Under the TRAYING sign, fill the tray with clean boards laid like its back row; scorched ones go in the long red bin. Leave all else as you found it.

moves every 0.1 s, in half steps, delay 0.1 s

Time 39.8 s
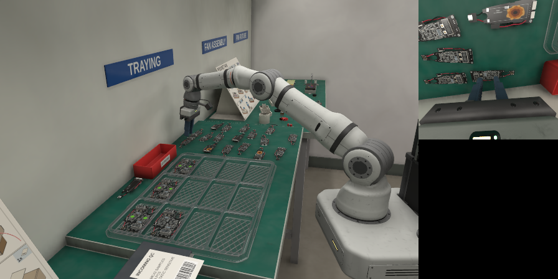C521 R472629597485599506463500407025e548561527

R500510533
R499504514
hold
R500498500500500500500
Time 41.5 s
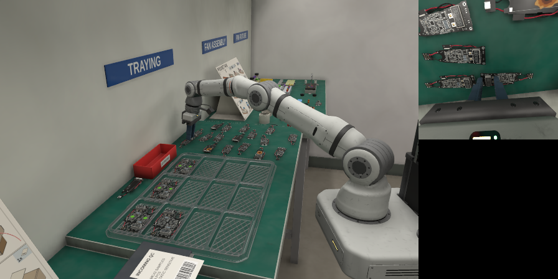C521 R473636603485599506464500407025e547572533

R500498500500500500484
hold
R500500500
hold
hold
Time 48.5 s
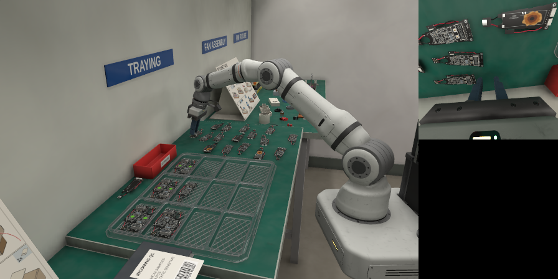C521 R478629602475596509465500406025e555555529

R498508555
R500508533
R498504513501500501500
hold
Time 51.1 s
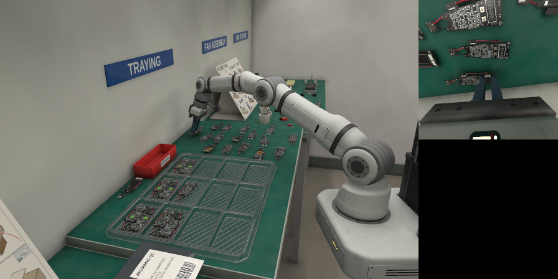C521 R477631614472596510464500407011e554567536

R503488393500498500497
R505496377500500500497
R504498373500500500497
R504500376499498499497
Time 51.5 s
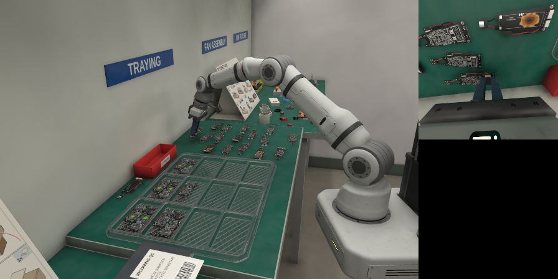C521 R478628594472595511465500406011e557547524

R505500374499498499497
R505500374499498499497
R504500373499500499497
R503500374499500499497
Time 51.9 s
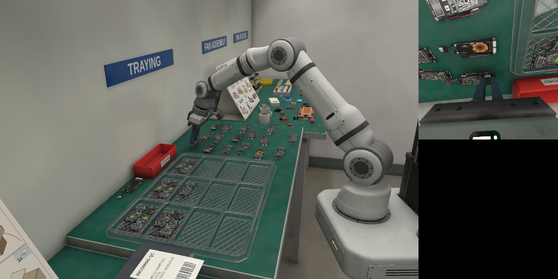C521 R479628569472595510466500406011e561533509

R503500374500498500497
R504500376500498500497
R504500376500498500497
R502500377499498499497
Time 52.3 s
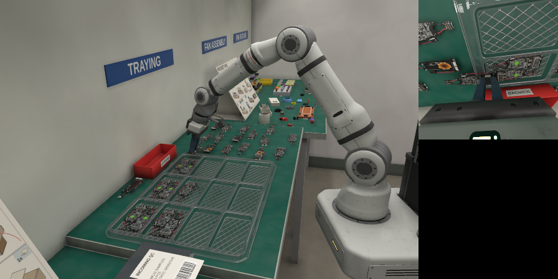C521 R479628543472595511466500406011e564524495

R504500376499498499497
R504500376499500499497
R504500376500500500497
R503500374500498500497
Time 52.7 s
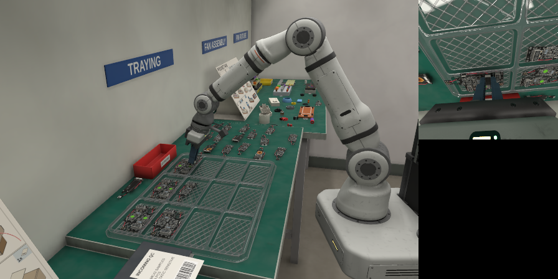C521 R480628518472596510467501406011e568519484

R504498376
R502498377497498500497
R502500377
R503502387500500500497
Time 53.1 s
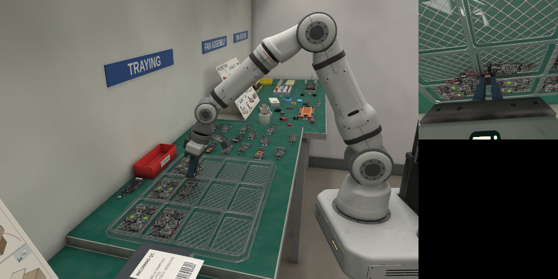C521 R481628493472596510468501405011e570516473

R502502401500500500497
R501502424
R502502445
R502502466
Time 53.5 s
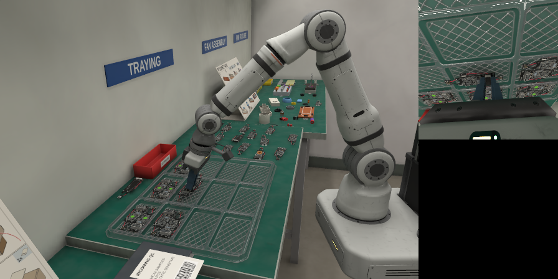C521 R481629472472596510468500405011e571516466

R499500484500498500497
R500500497500498500497
R499500501500500500497
R501500501500500500497
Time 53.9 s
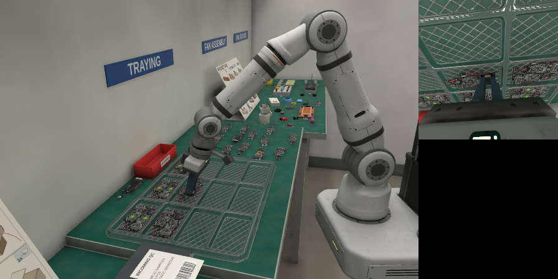C521 R481629468472596510469500405011e571516464

R500502500500500500497
R499514501500500500497
R496528501500500500497
R496534501500500500497
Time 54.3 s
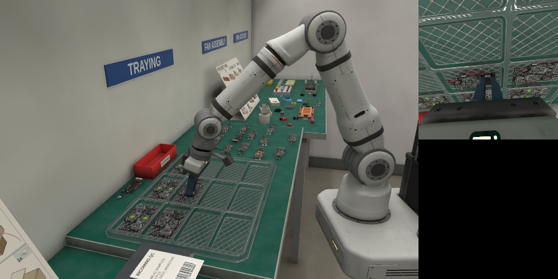C521 R481631468472596510468500405011e571516464

R499528501500500500497
R501516501500500500497
hold
hold
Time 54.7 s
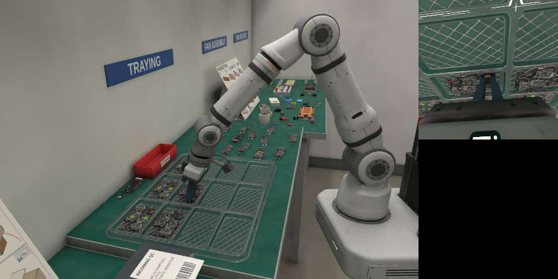C521 R481635468472596510468500405012e567518464

R501502499500500500513
hold
hold
hold
R500500500
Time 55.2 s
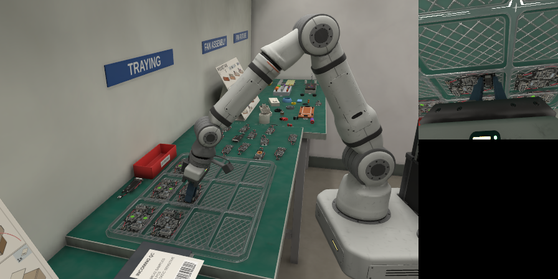C521 R481636468472596510468500405024e567518464

hold
R500492503
R501476504
R503464521499500499500
R507464547
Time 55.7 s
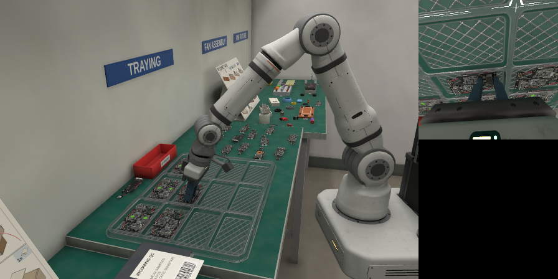C521 R481634468472596510468500405025e568517465

R510476580497502494500
R513486604498502491500
R515496618498502491500
R516500623498502491500
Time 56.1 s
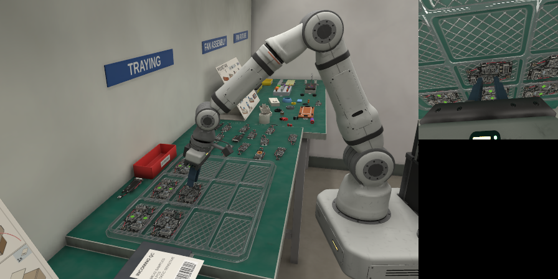C521 R483628482475597508468500405025e571516470

R516500623496502490500
R515498621498502489500
R515500621498502489500
R516500620496502490500
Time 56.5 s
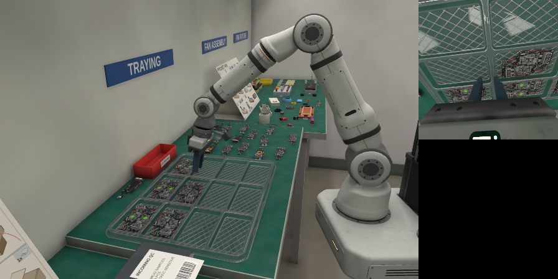C521 R486628507482598506467500406025e569518480

R518500621495502488500
R516500623496502487500
R515500621498502489500
R515502621498502489500
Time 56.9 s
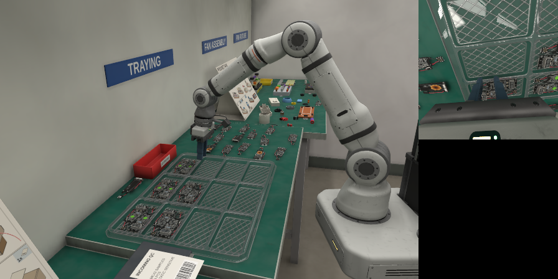C521 R489628532490600503465499406025e565523492

R515504613498502491500
R513508598498502491500
R510512574499502493500
R507516550500500494500
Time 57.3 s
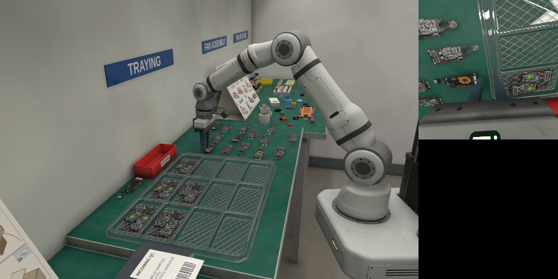C521 R492629555497600501464500407025e561530504

R503514527500500497500
R502508511
hold
hold
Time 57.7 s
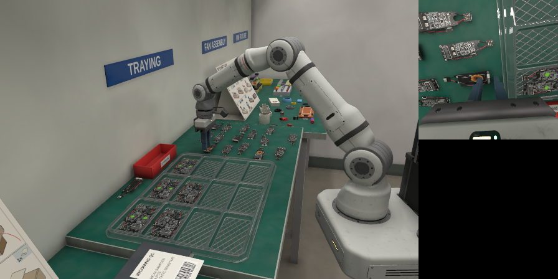C521 R493632562500600500464500407025e559534509

hold
R499502499500500500493
R499506499
R499510499
R500512500
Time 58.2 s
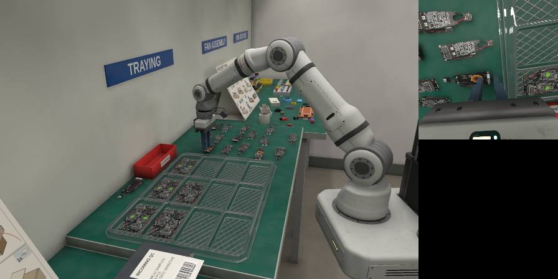C521 R493633562500600500464500407019e559534509

R500512500
R500512500
R499512499
R499512499
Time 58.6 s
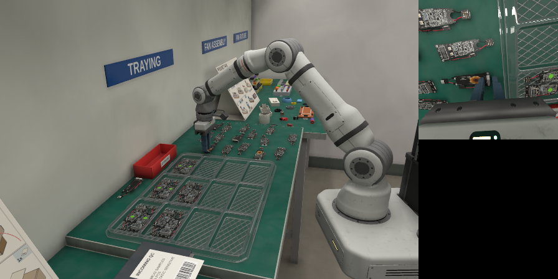C521 R493635562500600500464500407018e558535509

R500512500
R501512501
R501500501
hold
